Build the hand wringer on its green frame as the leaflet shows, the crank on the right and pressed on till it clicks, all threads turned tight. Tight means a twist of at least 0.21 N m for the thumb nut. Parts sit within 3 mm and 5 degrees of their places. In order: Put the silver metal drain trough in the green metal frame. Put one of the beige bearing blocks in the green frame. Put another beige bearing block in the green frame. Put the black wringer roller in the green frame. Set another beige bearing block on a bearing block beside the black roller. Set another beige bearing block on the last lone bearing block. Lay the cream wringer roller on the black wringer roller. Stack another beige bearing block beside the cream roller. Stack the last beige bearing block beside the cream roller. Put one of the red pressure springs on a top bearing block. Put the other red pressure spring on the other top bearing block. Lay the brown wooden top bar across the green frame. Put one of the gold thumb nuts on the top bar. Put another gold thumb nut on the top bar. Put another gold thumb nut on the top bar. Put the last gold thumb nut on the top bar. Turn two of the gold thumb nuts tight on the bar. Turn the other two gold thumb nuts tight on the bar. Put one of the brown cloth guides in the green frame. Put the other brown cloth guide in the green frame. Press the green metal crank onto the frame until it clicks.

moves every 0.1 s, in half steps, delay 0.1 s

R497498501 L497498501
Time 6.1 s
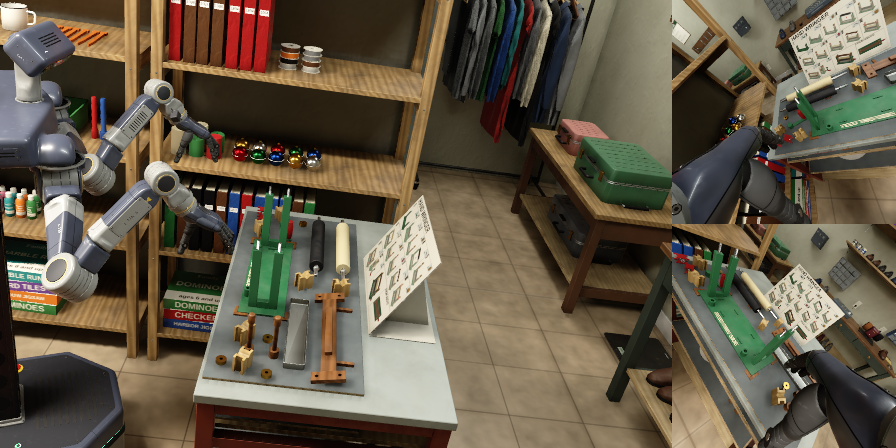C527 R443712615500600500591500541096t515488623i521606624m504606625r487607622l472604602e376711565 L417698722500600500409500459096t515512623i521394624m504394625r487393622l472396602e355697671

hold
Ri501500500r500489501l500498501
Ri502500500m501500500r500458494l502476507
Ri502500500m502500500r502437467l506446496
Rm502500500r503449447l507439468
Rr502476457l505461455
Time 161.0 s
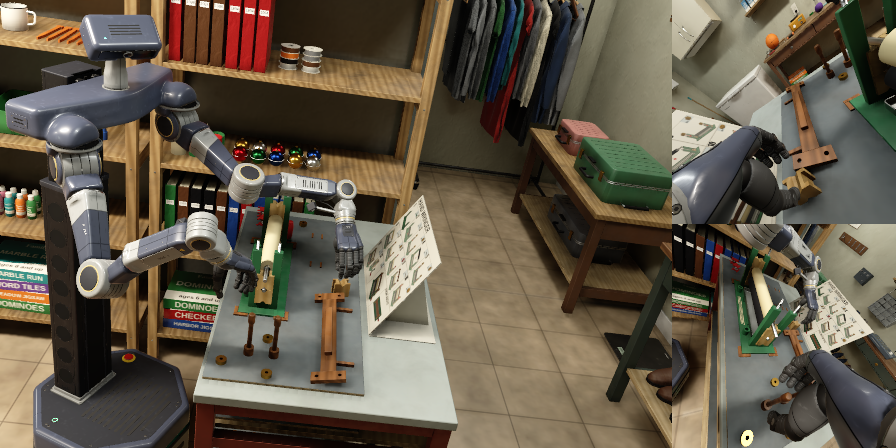C527 R463724590498600501565500576043t515518624i521575625m503576625r488576622l473578609e390718579 L536749670504599485478516596042t515482624i521425626m504425625r488424622l473422609e459695684

L495514502
L493530501
L494540499
L497542501
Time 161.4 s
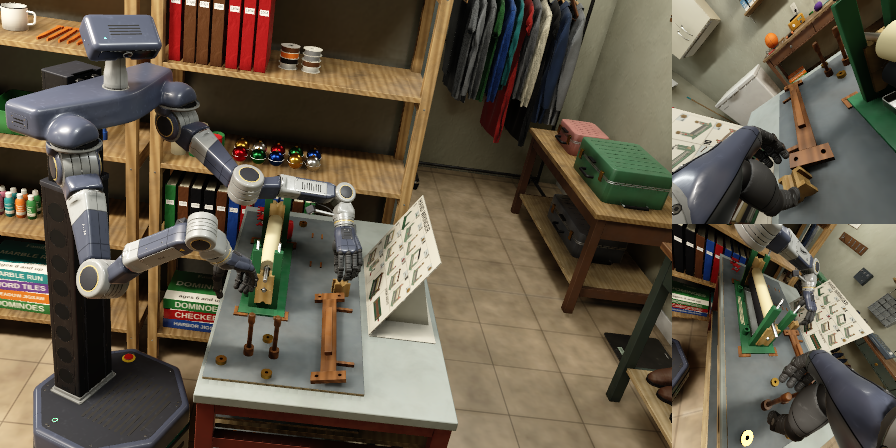C527 R463724590498600501565500576043t515518624i521575625m503576625r488576622l473578609e390718579 L535754669503599485478516596042t515482624i521425626m504425625r488424622l473422609e458698685

L497536501
L497526501t500495500i500506500m500504500r500504500l500504500e504504509
L496514503t500494500m500510500r500510500l500510500
Li500506500m500505500r500505500l500505500
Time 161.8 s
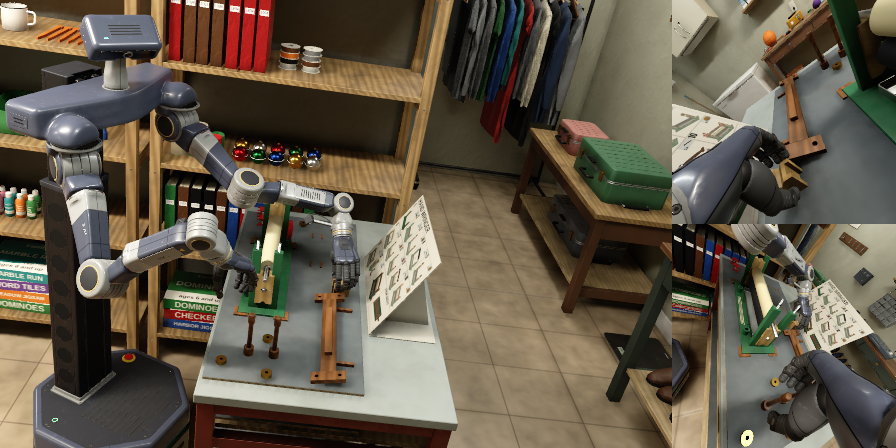C527 R463724590498600501565500576043t515518624i521575625m503576625r488576622l473578609e390719579 L535762669503599485478516596034t515478625i521429626m504429625r488428622l472426609e459700687

Lt500495500i500506500m500505500r500505500l500505500
Lt500496500m500503500r500503500l500503500
Lt500499500i500502500m500501500r500506500l500505500
Lt501492498i500505498m500501499l500505500
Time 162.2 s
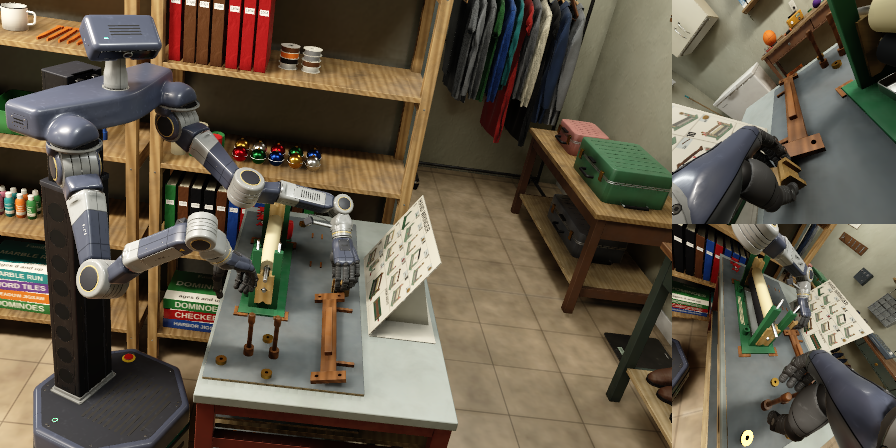C527 R463724590498600501565500576043t515518624i521575625m503576625r488576622l473578609e390719579 L535762669504599485478516596028t515476625i521433626m504433625r488433622l472431609e459700687

Lt502484496i500508498m500502499r500502499
L497496501t502481495i500509497m500503499r500502499
L497478501t501481494i500510497m500504499r500503499
L499454502t501480494i499513496m500506498r500502499l500502500
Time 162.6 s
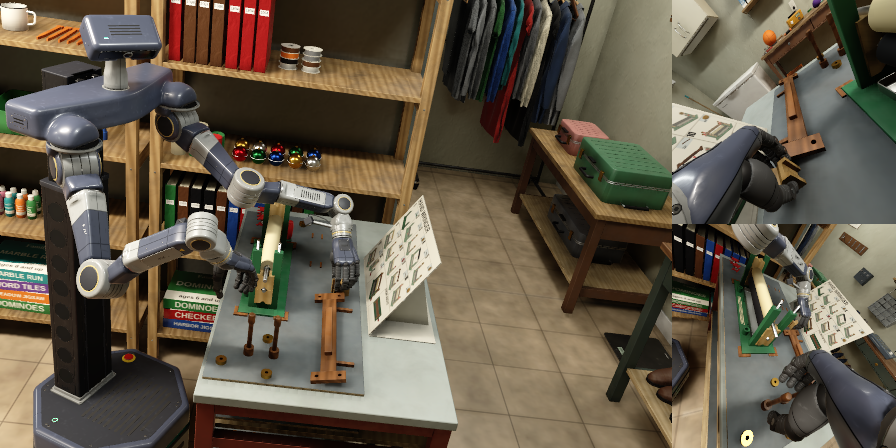C527 R463724590498600501565500576043t515518624i521575625m503576625r488576622l473578609e390719579 L535761669503599485478516596025t516474624i521433626m504433625r487434622l472435609e459699686

L499440502
L496434498r500503499
L487438494502502501500t500481495m500505499r500502500
L475444487e488476471
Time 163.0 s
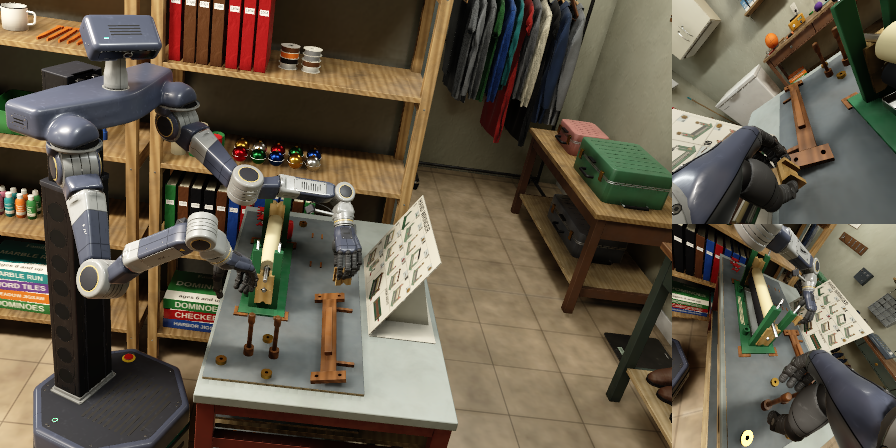C527 R463724590498600501565500576043t515518624i521575625m503576625r488576622l473578609e390719579 L534746669504599485479515597025t516474624i521433625m504434625r487435621l472437609e458694682

L454442477504504502500
L434434467506508501500t500483495i500511497m500504499
L422428459506510501500t499485496i500509498m501503499
L416422453505510503500t499487497e446474444
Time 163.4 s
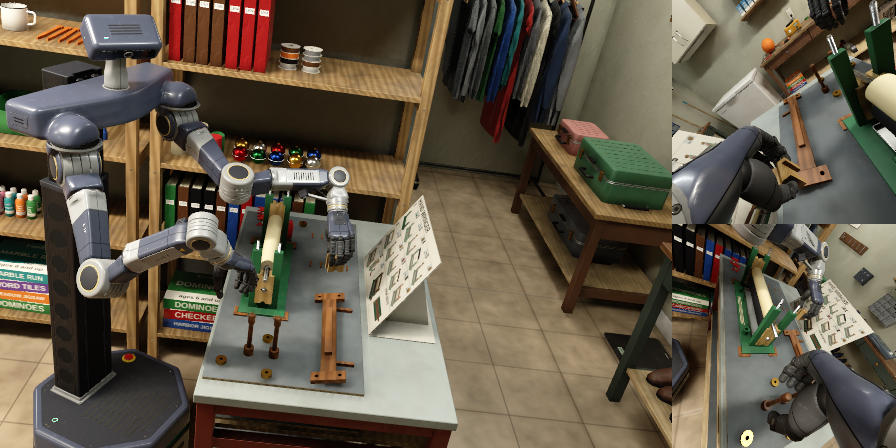C527 R463724590498600501565500576043t515518624i521575625m503576625r488576622l473578609e390718579 L521732662503599488484512598025t515474624i521434625m504434625r487435622l472437609e448691670

L413418454508510502500t499488497i500508498l501500500e442470446
L413418454508510502500t499489497m500503499e443470453
L415418455507510504500t499489497i500507498m500502499e444470461
L415420455508512502500e442464464
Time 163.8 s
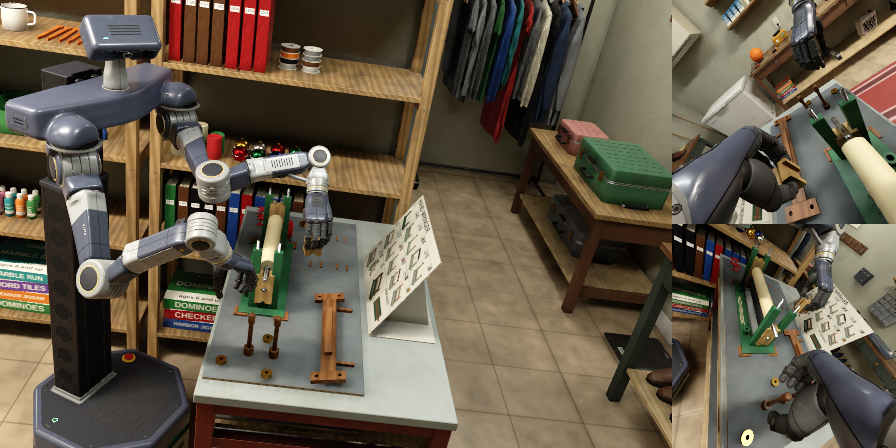C527 R463724590498600501565500576043t515518624i521575625m503576625r488576622l473578609e390719579 L504717653501600493490507599026t515475624i521434625m504434625r487434622l472437609e434684659

L417422456506512501500t499487497e433440464
L420424458506510501500t500484496i500508498m500503499r501502499e429412467
L432436466506508501500t500482495i500509498e435414478
L447454476504506502500e449432490
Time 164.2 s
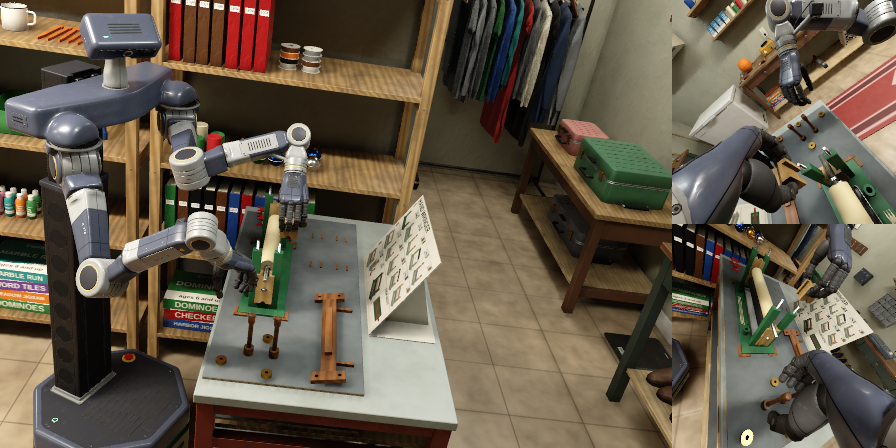C527 R463724590498600501565500576043t515518624i521575625m503576625r488576622l473578609e390718579 L487700643501600498498502600025t515475624i521434625m504434625r488434622l472437609e418668652

L465480485502504501500i499509498e466456496
L478506491502502501500t500484496r500502500e472480497
L490530497e481496497
L496546500t500485496e490510497
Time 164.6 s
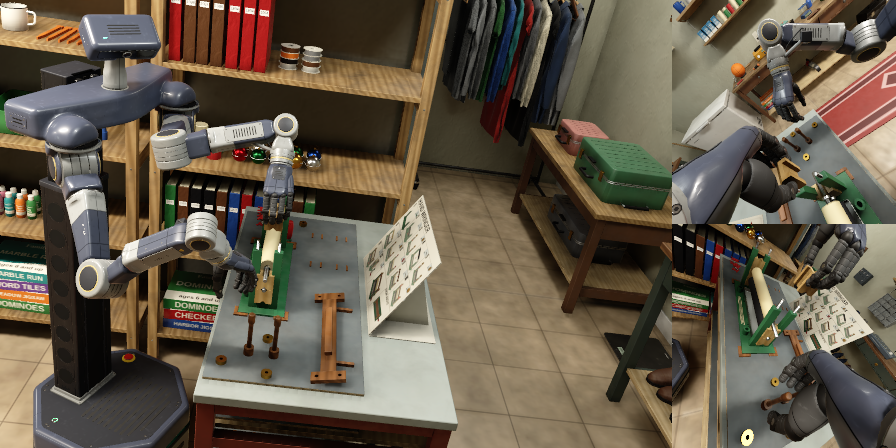C527 R463724590498600501565500576043t515518624i521575625m503576625r488576622l473578609e390718579 L480699639500600500500500600025t515474624i521434626m504434625r488434622l472437609e411662651

L498548504t500486497i500508498
L498544504
L499538502
L499532502t500487497
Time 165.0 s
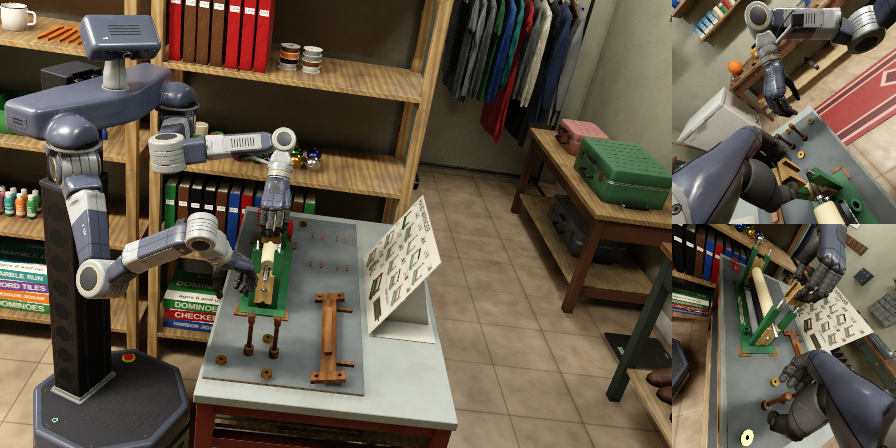C527 R463724590498600501565500576043t515518624i521575625m503576625r488576622l473578609e390718579 L479708639500600500500500600025t515475624i521434626m504434625r488434622l472437609e410667650

L498518504t500488497i499507498
Lm500502499
Lt500489497i500506498
hold
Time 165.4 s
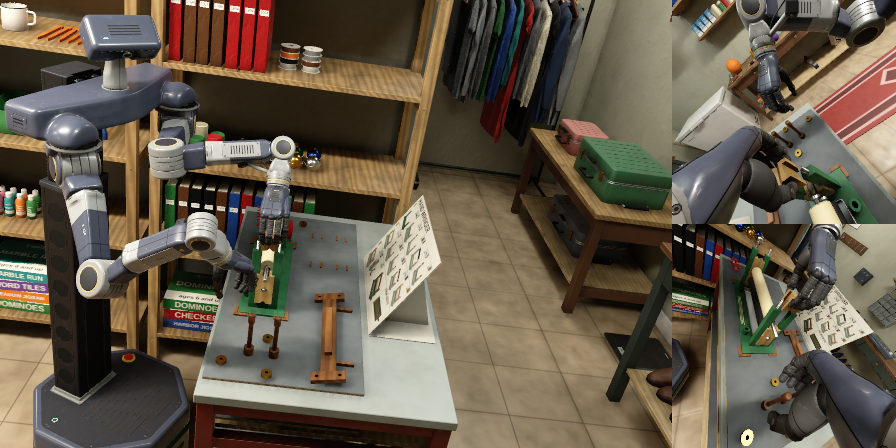C527 R463724590498600501565500576043t515518624i521575625m503576625r488576622l473578609e390718579 L479712639500600500500500600026t515475624i521434626m504434625r488434622l472437609e410669650

Lt500487497i500507498
Lt501483496i499509498m500504499r500503499
Lt501480495i499510498
Ll500501500
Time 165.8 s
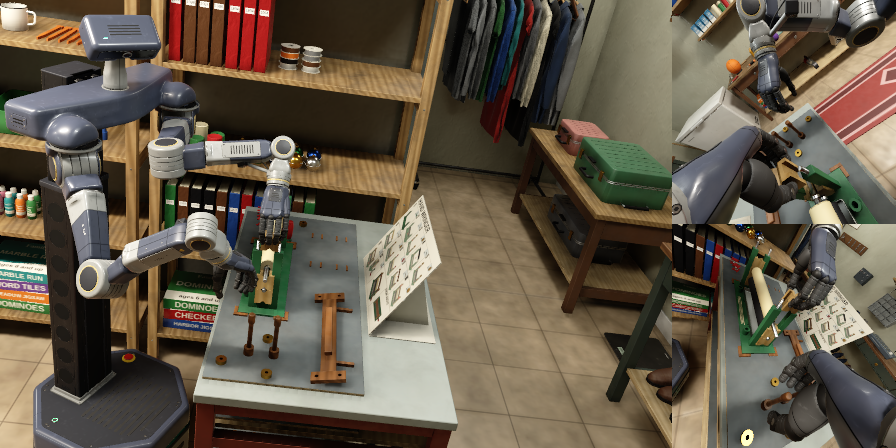C527 R463724590498600501565500576043t515518624i521575625m503576625r488576622l473578609e390718579 L479712639500600500500500600025t515474624i521434626m504434625r488434622l472437609e410668650

Lt500483495
Lt500486496i500509497
Lt499488497i500508498m500503499r500502499
Lt499490497i500507498
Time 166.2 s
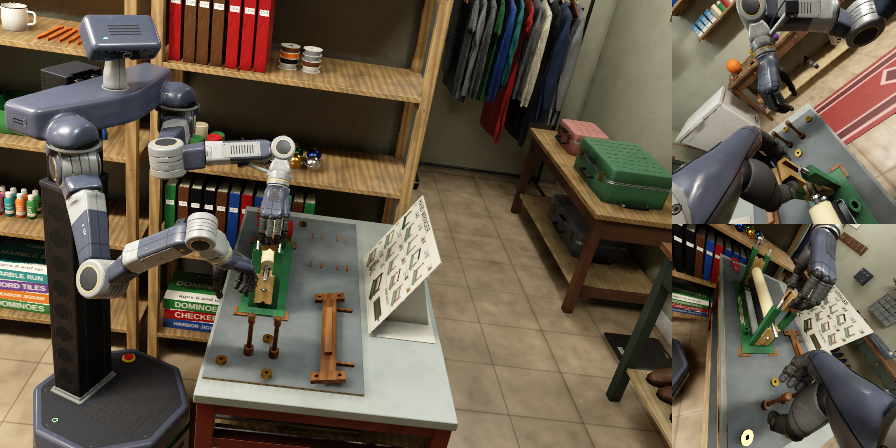C527 R463724590498600501565500576043t515518624i521575625m503576625r488576622l473578609e390718579 L479712639500600500500500600025t515474624i521434626m504434625r487435622l472437609e410668650

hold
L500500504r500501500l501500500
Lt500485496i500508498
Lt501481495i500509497m500504499l501501500
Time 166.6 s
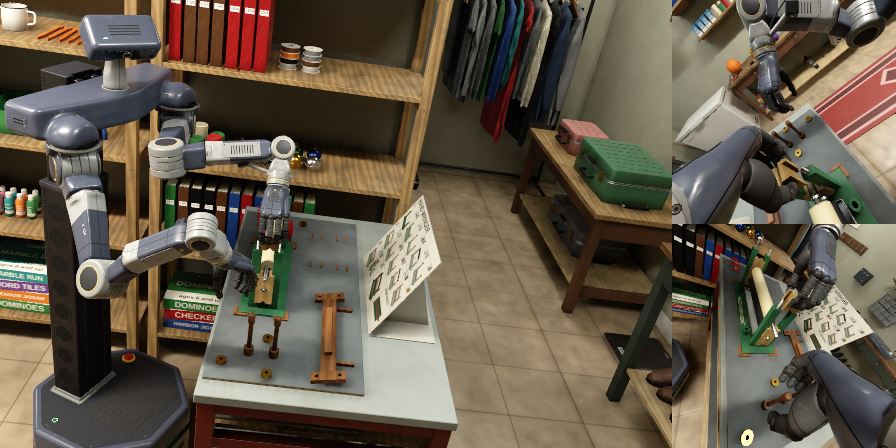C527 R463724590498600501565500576043t515518624i521575625m503576625r488576622l473578609e390718579 L480712639500600500500500600026t514475624i521434625m504434625r487434622l472437609e410669650

Lt501480495i500510497r501503499
hold
hold
L496498503498502499500t500482496r500502499
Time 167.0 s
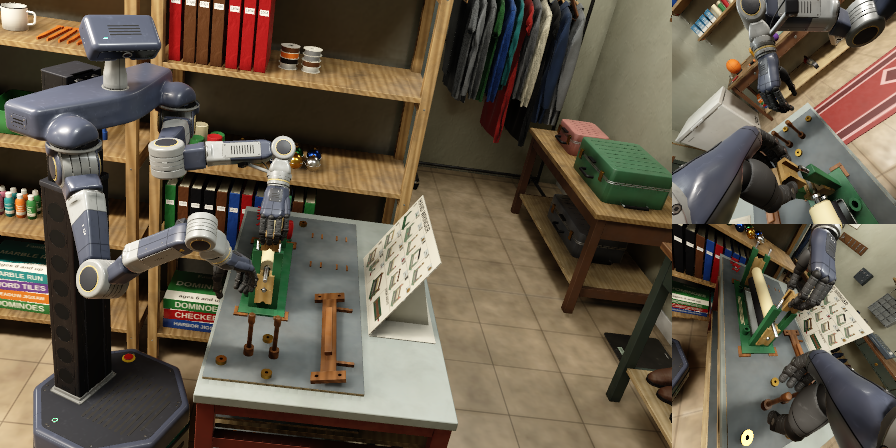C527 R463724590498600501565500576043t515518624i521575625m503576625r488576622l473578609e390718579 L480712639500600500500500600025t515474624i521434625m504434625r488434622l472437610e410669650

L496500503496502500500t500484496i499509498
L498500504494502499500
L498500504496502500500t500487496i499508498m500503499r500501500
L496500503496502500500t500489497i500507498m500502499
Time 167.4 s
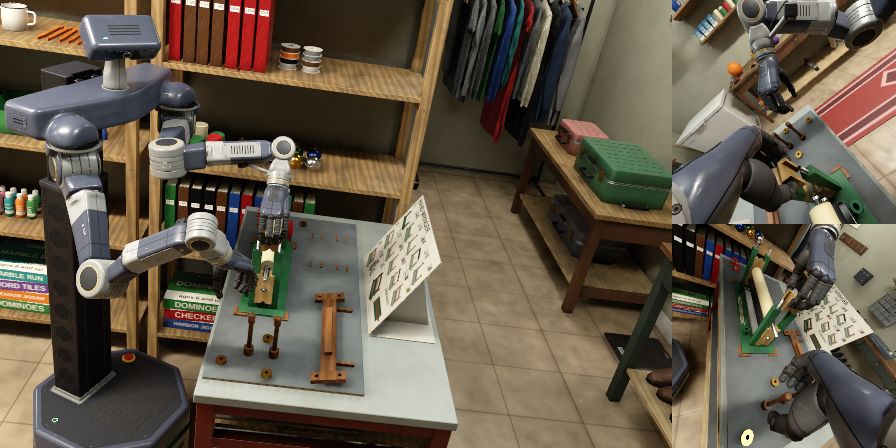C527 R463724590498600501565500576043t515518624i521575625m503576625r488576622l473578609e390718579 L479712639500600497502503600025t515474625i521434626m504434625r488434621l472438610e411669650

L498500504496502500500t500490498i500506499l501500500
L498500504496502500500t500489498
L498500504493502501500t500486496i500507498m500503499
L497500505e508492502
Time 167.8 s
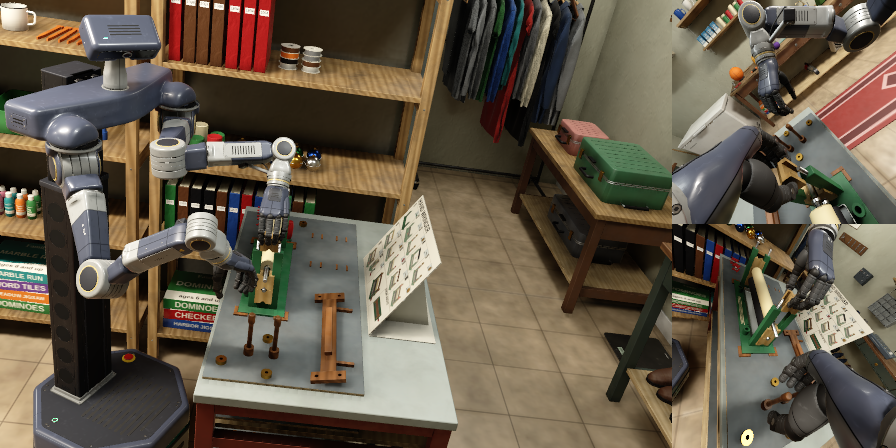C527 R463724590498600501565500576043t515518624i521575625m503576625r488576622l473578609e390718579 L479712639500600492503508600026t515475624i521434626m504434625r488434622l472437610e411668650

L497502505496502500500t500488497
L496504503t500487497
L499506502498500499500t500483496i499509498m501504499r500502499
L499508502t501482496i499510498
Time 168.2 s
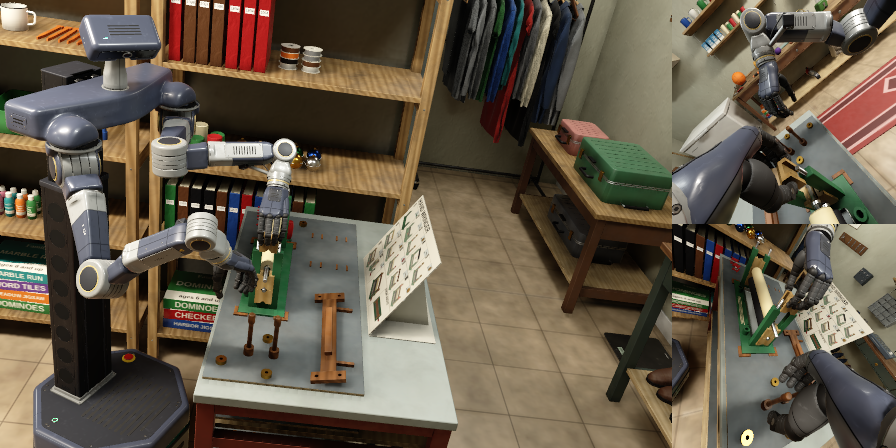C527 R463724590498600501565500576043t515518624i521575625m503576625r488576622l473578609e390719579 L479713639500600490504510599025t515474624i521434625m504434625r488434622l472437610e412668650

L498508504t501482495
Lt500484496m500504499r500501500
Lt500487497i500508498
Lt500489497i500507498m500503499
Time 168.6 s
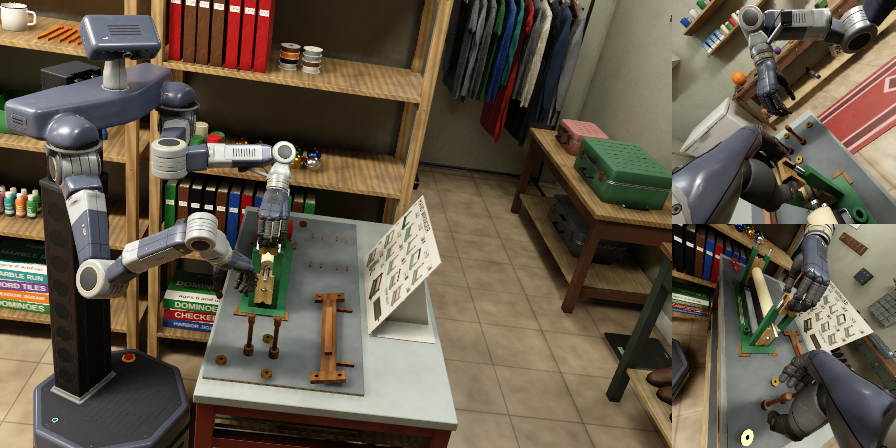C527 R463724590498600501565500576043t515518624i521575625m503576625r488576622l473578609e390718579 L479715639500600490504510599025t515474624i521434626m504434625r488434622l472437610e412669650

Lt499491498i500506498m500502499
L499508502t499493499i500504499r500501500
L499524502
L498540504499500502500t500489498i500506499
